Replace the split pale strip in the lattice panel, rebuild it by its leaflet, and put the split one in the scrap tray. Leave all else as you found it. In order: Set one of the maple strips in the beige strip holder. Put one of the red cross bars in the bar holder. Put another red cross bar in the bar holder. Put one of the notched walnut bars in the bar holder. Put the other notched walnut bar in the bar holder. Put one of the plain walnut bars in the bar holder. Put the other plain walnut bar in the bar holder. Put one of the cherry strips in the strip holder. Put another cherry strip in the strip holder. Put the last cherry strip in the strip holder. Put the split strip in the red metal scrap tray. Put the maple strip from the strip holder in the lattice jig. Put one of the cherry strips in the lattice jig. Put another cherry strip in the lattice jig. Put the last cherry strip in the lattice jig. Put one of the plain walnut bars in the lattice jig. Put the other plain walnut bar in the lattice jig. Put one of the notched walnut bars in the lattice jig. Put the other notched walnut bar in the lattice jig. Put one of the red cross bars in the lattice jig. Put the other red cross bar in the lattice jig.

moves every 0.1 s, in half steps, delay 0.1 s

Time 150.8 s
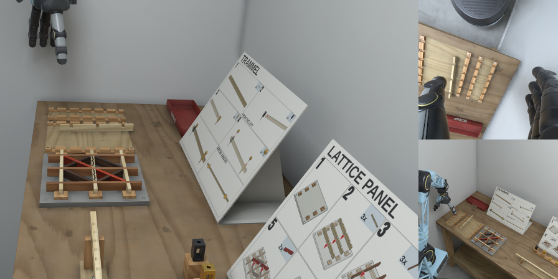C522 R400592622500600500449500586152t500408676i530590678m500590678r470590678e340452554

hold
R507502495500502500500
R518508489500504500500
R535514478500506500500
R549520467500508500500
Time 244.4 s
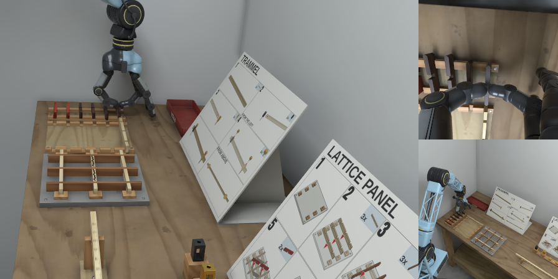C522 R447634633499600499597502526000t500486659i530595676m500510660r470596676e383481587

R500510500
hold
R500502500
hold
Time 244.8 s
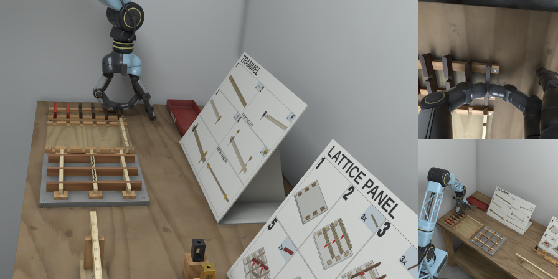C522 R447636633499600499597502526000t500486659i530595676m500510660r470596676e384482587

hold
Rt500505497m500493496
Rt500500501m500499500
Rt500499500m500501500
hold
Rt500498500m500502500
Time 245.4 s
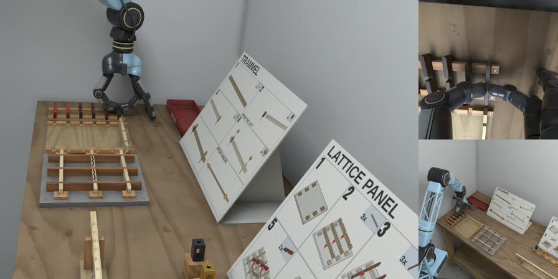C522 R447636633499600499597502526001t500486659i530595676m500510660r470596676e384482587

Rt500496500i500512494m500505500r500512494
Rt500493499i500519489m500508500r500517491
Rt500495499i500523486r500520488
Rr500515490
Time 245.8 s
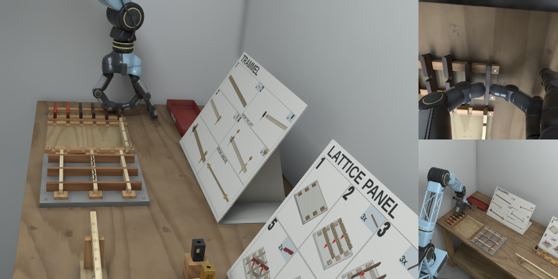C522 R447636633499600499597502526009t500482659i530605671m500514660r470605671e384482587

Ri500511491r500510492
Ri500506495r500507494
Ri500505496
hold
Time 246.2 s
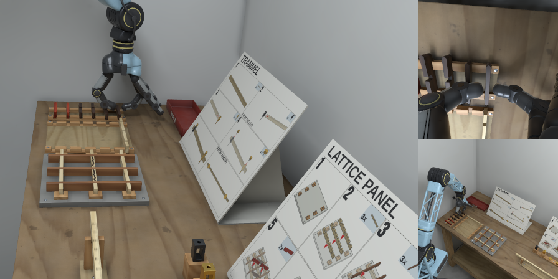C522 R447636633499600499597502526016t500479658i530623658m500518660r470619662e384482587

Rr500505496
R500492500r500505496
R500478500r500503497
R500464490500496500500
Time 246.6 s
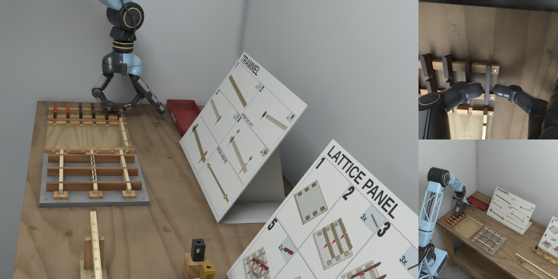C522 R447635633499600499597502526016t500479658i530623658m500518660r470624658e384482587

R499452472500490500500r500502498
R499456449500480500500
R497472427500470502500
R498488417500466502500
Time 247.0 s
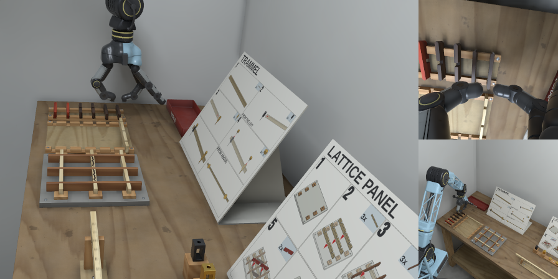C522 R447626628499600499594501533016t500479658i530623658m500518660r470623659e380476581

R499496413500464500500
R497500413500464500500
R499500413498464500500
R499500413498464500500
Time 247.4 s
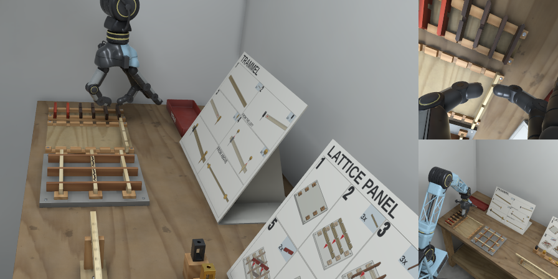C522 R446625610500600499582501557016t500479658i530623658m500518660r470623658e379471569

R497498413500464500500
R497500413500464502500
R499500413500464502500
R499500415500466500500
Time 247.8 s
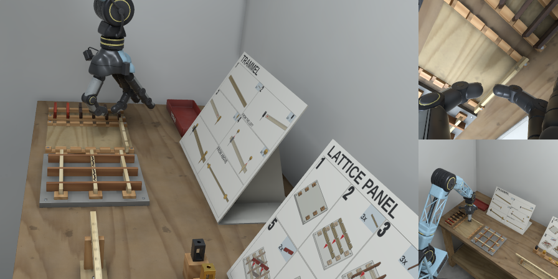C522 R446625588500600499560501580016t500479658i530623658m500518660r470623658e379468553

R497500413500466500500
R499500413500464500500
R499500413500464500500
R499498415500464500500
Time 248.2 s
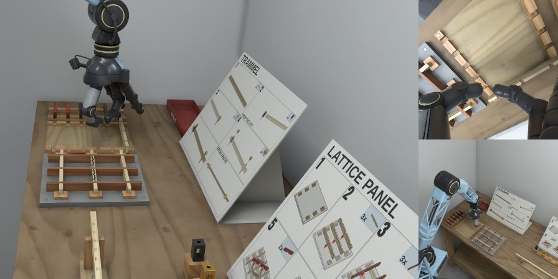C522 R446625570500600499537500593016t500479658i530623658m500518660r470623658e377466541

R497500415500464500500
R499500413500466500500
R499500413500466500500
R499500415500464500500
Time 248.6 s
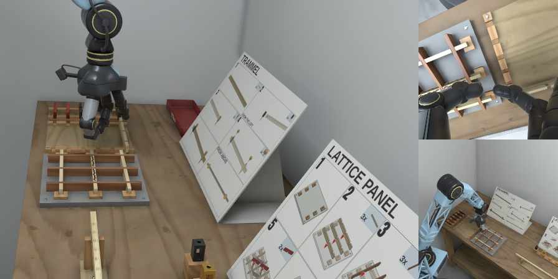C522 R445625553501600500514500599016t500479658i530623658m500518660r470623658e376466532

R497500415500464500500
R498502419500466500500
R497506427498470500500
R499514447498480500500
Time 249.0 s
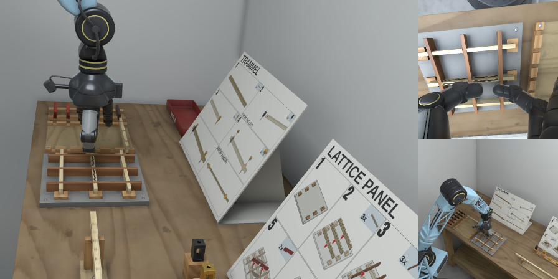C522 R445625535501600501487500599016t500479658i530623658m500518660r470623658e373466521

R501522469500490500500
R500522488500496500500
hold
hold
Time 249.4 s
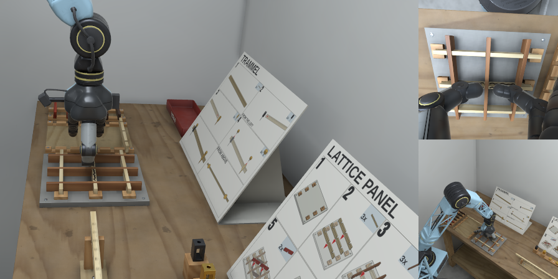C522 R445629527500600501477499597016t500479658i530623658m500518660r470623658e375468515

hold
hold
R502510500498498500500
R502520500
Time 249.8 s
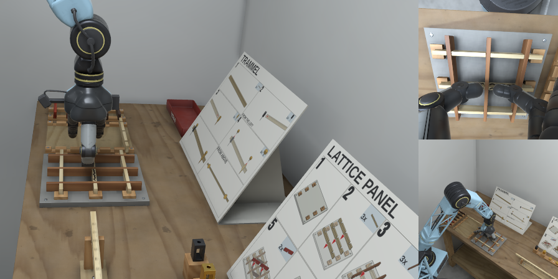C522 R445629527500600500477500597016t500479658i530623658m500518660r470623658e375468515

R502526500498500500500e520512499
R500524500e516512499
R498514500498500498500e508506501
Re502502502
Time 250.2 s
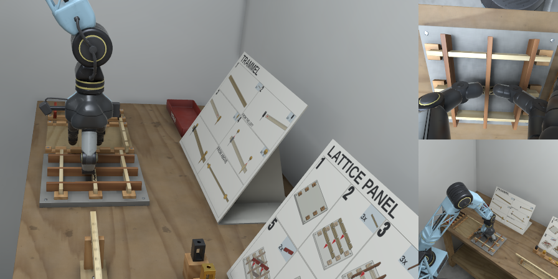C522 R445634527500600499476501597016t500479658i530623658m500518660r470623658e379471515

hold
hold
Rt500502500m500498500r500502498
Rt500505500m500494500
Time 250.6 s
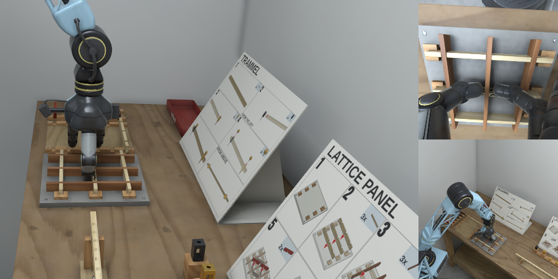C522 R445635527501600498476502597016t500479658i530623658m500518660r470623658e379471516

hold
Rt500504500m500494500r500502498
Rt500504500m500494499
Rm500494500
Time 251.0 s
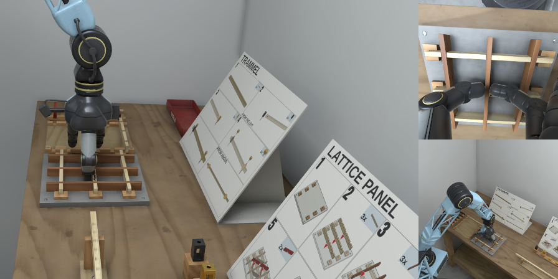C522 R445635527501600498476502597004t500484658i530623658m500511660r470622659e379471516

Rt500504500
Rt500500499m500498499
Rt500502498i500499501m500495497r500501499
Ri500497502m500495496r500499501
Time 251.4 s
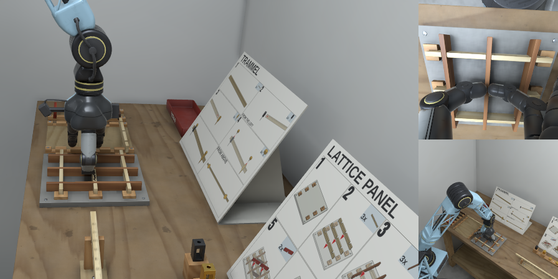C522 R445635527501600498476502597001t500485658i530623658m500509660r470622660e379471516

R500498500t500504498i500497503m500494497r500498502
R500492500i500497503r500498502
R500484500t500505498i500494505m500493497r500497502
R500480500t500505497i500496503m500492496r500497503
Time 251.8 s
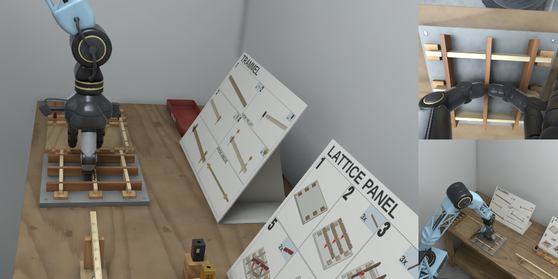C522 R445634527501600498476502597001t500485658i530620661m500509660r470619662e379471516

R500480500t500506497i500497502m500491495r500497502
R500480502i500499500
R500480502t500507496m500490494r500497502
R500480500i500502499m500489494r500494504
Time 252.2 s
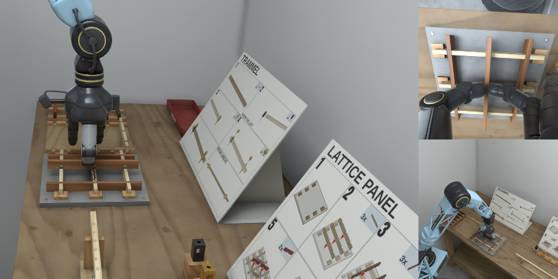C522 R445629527501600498476502597000t500485658i530610669m500509660r470615665e376468516

R500482498t500508495i500503498m500488493r500493505
R500488500i500502498r500493504
Rt500509495i500499500m500487492r500494503
Ri500497502m500486492r500495503
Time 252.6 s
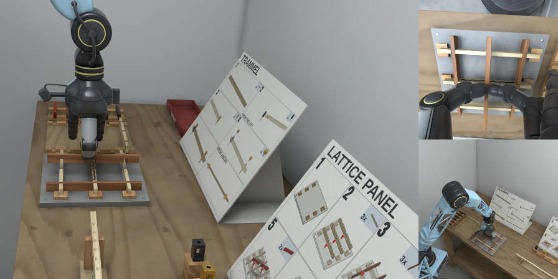C522 R445626527501600498476502597000t500485658i530610668m500509660r470606671e373467516

Ri500493504m500486491r500493504
R500498500i500492505r500493504
R498490502500502500500
R495480509500508500500t500509494i500495503r500497501
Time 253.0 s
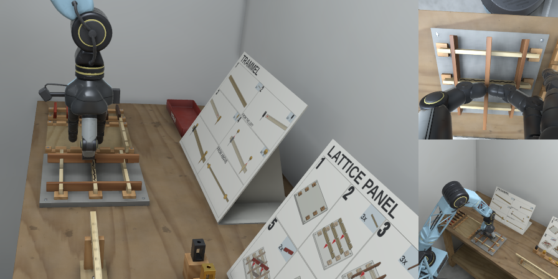C522 R445625528501600498477502597000t500485659i530603673m500509661r470599675e372466517

R487482520500516500500
R481490532500524502500r500498501
R478498538500530502500
R477498543500534500500
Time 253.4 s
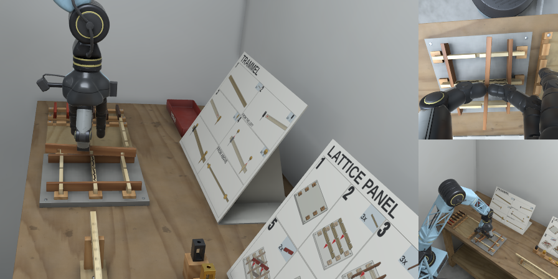C522 R442623534500600498493502600000t500485659i530600674m500509661r470596676e370464522

R473498545500534500500
R472500548502536500500
R473500545502536500500
R473498545500536500500
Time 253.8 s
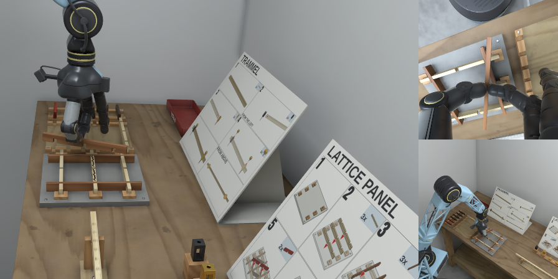C522 R437623542500600499517501599000t500485659i530600674m500509661r470596676e368462527

R474498547500536500500
R474500547502536502500
R473500545502534502500
R473500545500534500500
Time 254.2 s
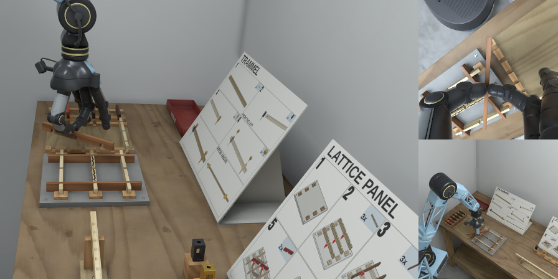C522 R430623554499600499545501589000t500485659i530600674m500509661r470596676e365460536

R474500547500536500500
R474500547500536500500
R473500545500536500500
R473500545500536500500
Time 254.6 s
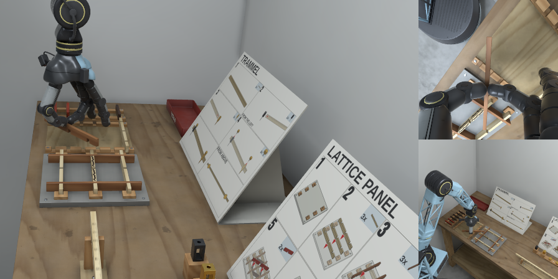C522 R425623562500600499565501576000t500485659i530600674m500509661r470596676e363459542

R474498547502536500500
R474498547502536500500
R473500545500534500500
R473500545500534500500
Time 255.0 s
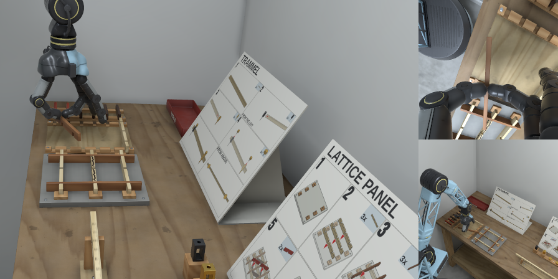C522 R420623572500600500583500555000t500485659i530600674m500509661r470596676e360458548

R474500547502536500500
R475502545502534500500
R478520538500528500500
R483538529500522500500
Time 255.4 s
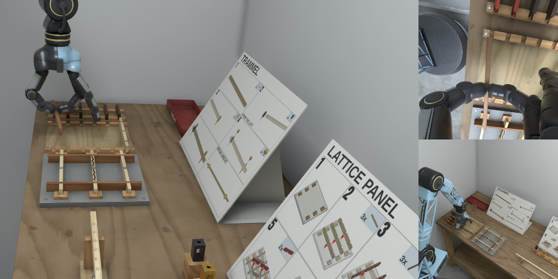C522 R414624583500600500595500530000t500485659i530600674m500509661r470596676e358458556

R491544516500512500500
R497534505500504500500
R500518500
R500506500502500500500
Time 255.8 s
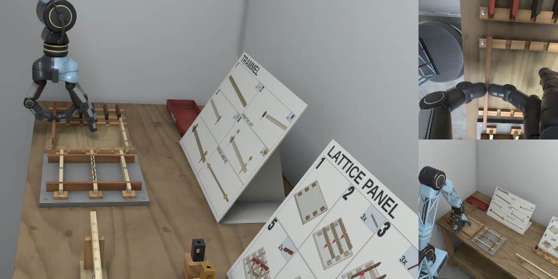C522 R412632585500600499597500524000t500485659i530600674m500509661r470596676e363461560

hold
hold
R500504500498500502500
R500510502499500504500
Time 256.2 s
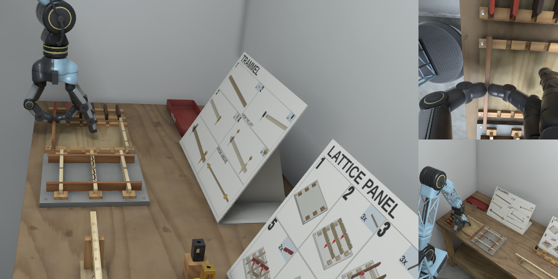C522 R412632585499600500597501524000t500485659i530600674m500509661r470596676e364461560

R500516502499500504500
R500516500
R500512500
R500510500
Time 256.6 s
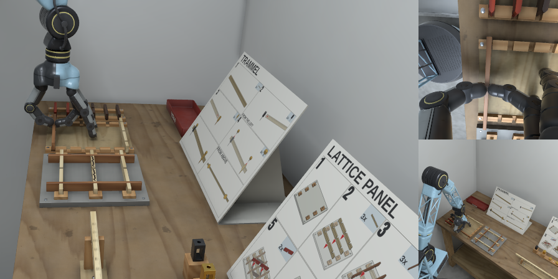C522 R412635586497600499597503524000t500485659i530600674m500509661r470596676e368463561

hold
hold
hold
Rt500507496m500489494r500499500
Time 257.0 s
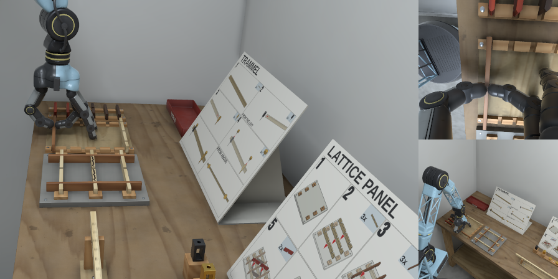C522 R412636585498600499597503524000t500485659i530600674m500509661r470596676e368463562

Rt500502499m500496498
Rt500499500m500501500r500501500
Rr500501500
Rt500498500m500502500
Rt500497500i500507496m500505500r500508496
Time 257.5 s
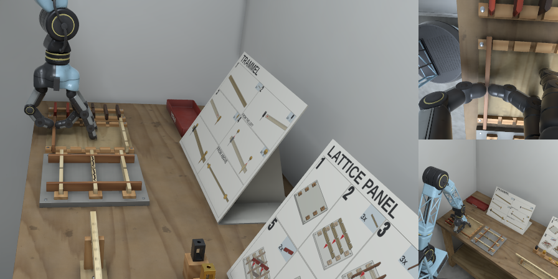C522 R412636585498600499597503524002t500484659i530600674m500510661r470596676e368463562

Rt500495500i500514491m500507500r500516491
Rt500494499i500518488m500508499r500517490
Rt500496499i500516488r500514490
Rt500499500i500511491m500503500r500511491
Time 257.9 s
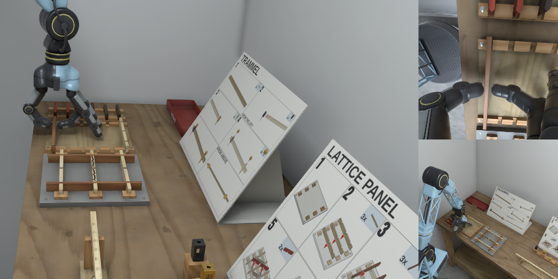C522 R412636585498600499597503524014t500480658i530616665m500517660r470612668e368463562

Rr500511491
Ri500505496
R500498500r500505496
R500486500i500505496
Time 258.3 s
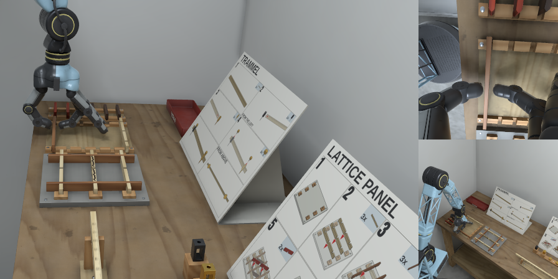C522 R412636585498600499597503524016t500479658i530622660m500518660r470623658e368463562

R502472498500498502500i500502498
R505456491500492500500
R511450484500484500500i500501499
R516462477500474500500i500503497
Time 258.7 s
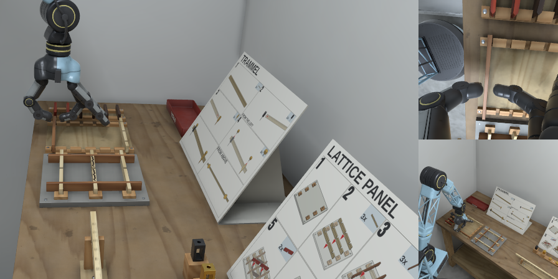C522 R413628584498600499595502530016t500479658i530622659m500518660r470624657e362459557

R523480470500466500500
R525494467500464500500
R523498468500464500500
R523500468500464500500
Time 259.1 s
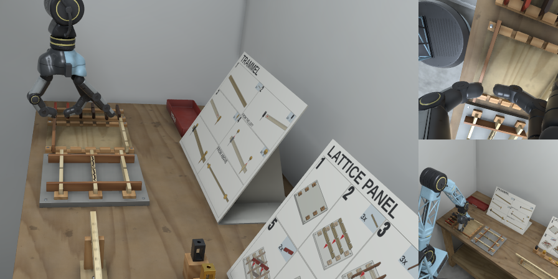C522 R418625577498600499584502554016t500479658i530623659m500518660r470624657e362459552

R523500468500464500500
R522500466500464500500
R522500466500464498500
R524500465500464498500
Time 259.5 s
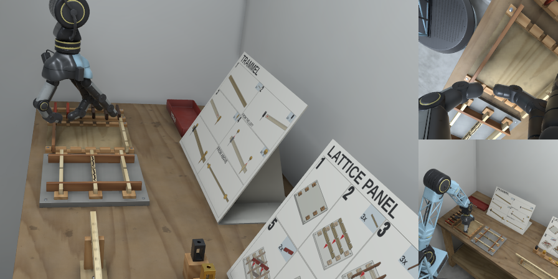C522 R423625570499600499566502575016t500479658i530623659m500518660r470624657e364460546

R523500468500464500500
R523502468500464500500
R524500465500464500500
R524500465502464500500
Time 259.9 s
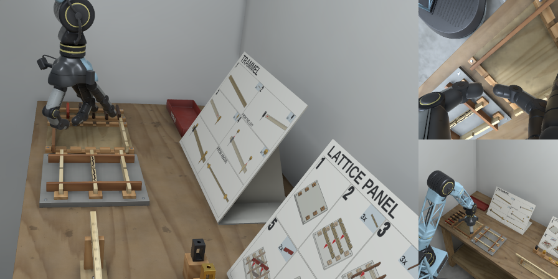C522 R428625563499600499543502590016t500479658i530623659m500518660r470624657e367461541

R522500466502466500500
R523500468500466498500e510506464
R523500468500464498500e510508464
R522500466500464500500
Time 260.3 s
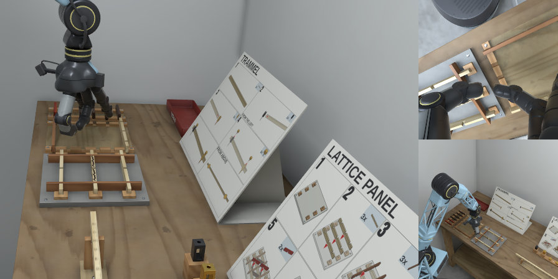C522 R433625556500600499521501598016t500479658i530622659m500518660r470624657e369462535

R524500465500464500500
R523500468502464500500
R523500468502466500500
R521504470500470500500
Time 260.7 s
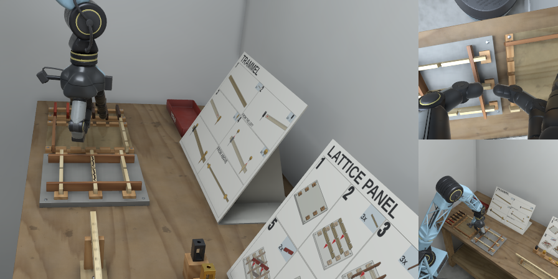C522 R439625548500600500491500600016t500479658i530622659m500518660r470624657e371464525

R518508475500474500500
R512518486500482500500
R505524493500492498500
R502518498500498498500
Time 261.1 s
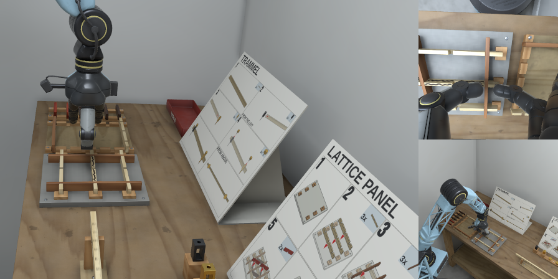C522 R441628544500600500477500597016t500479658i530622659m500518660r470624657e375467522

hold
R500500500500500500500
hold
R500502502
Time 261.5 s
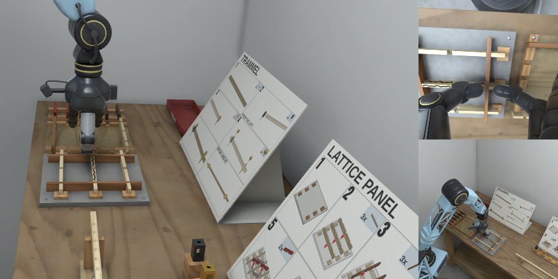C522 R441629544500600500477500597016t500479658i530622659m500518660r470624657e376467522

R498510502498500500500
R498520502498498498500
R500524502498498498500
R500522500498500500500
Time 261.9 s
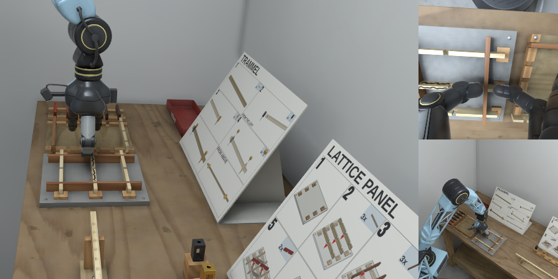C522 R441632545501600499476501597016t500479658i530622659m500518660r470624657e377468523

R500514502
hold
hold
hold
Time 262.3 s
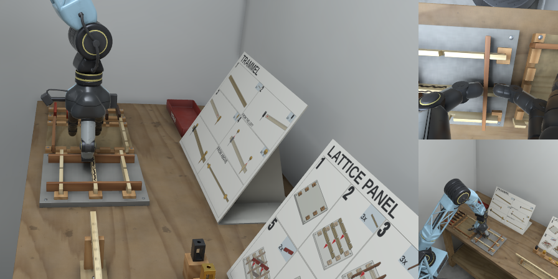C522 R441635545500600498476502597016t500479658i530622659m500518660r470624657e380470524

hold
Rt500504500i500502498m500496500
Rt500505500m500495500
Rt500505500m500495500
Rt500504500m500495500
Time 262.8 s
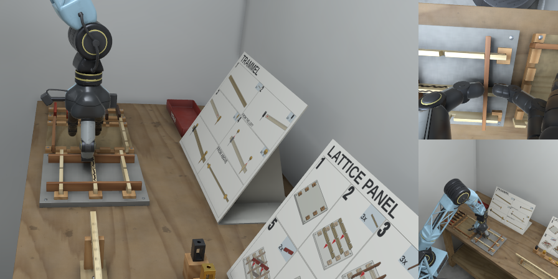C522 R441635545500600498476502597011t500482658i530622660m500516660r470624657e380470524

Rt500499500m500495500
Rt500498499m500495500
Rt500500499m500499499
Rt500504498i500502498m500497498r500498501
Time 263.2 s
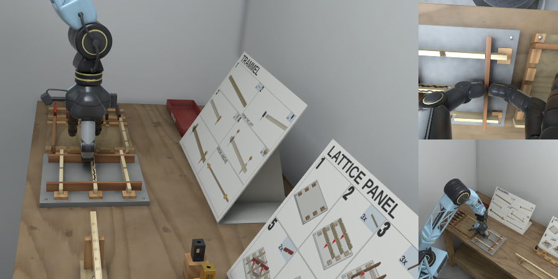C522 R441635545500600498476502597003t500483658i530621660m500509660r470624657e380470523

Rt500506498i500499501m500495497r500495504
Rt500504498i500498502m500497498r500493506
R500496500t500504498i500498502m500497498r500494505
R500488500i500498502m500496498r500493506
R500482500t500505498i500497502m500495497r500494505
